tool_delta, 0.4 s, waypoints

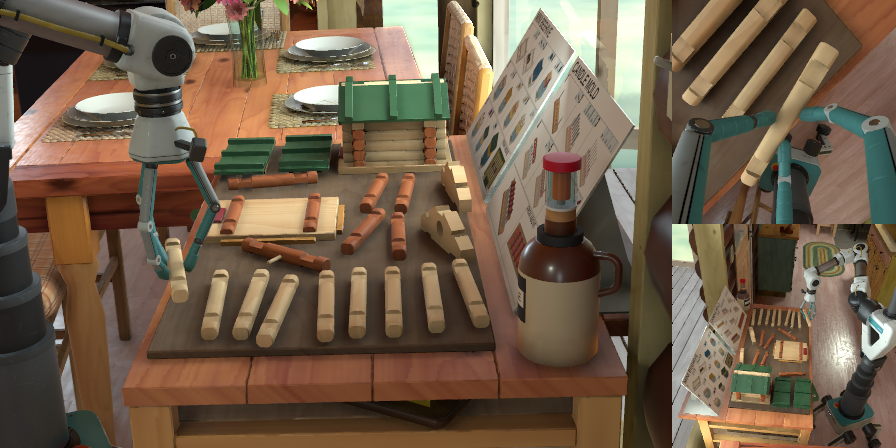R -235 548 1345, 0 100 0, -98 0 -18, 31, tips 0 -16 201, 22 13 200, -21 13 199. Base. Camera 620, -2 35 94, 100 4 0

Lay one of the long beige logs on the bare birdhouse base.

R407437499501500443485t500510497i501493499m500493499 B500500500
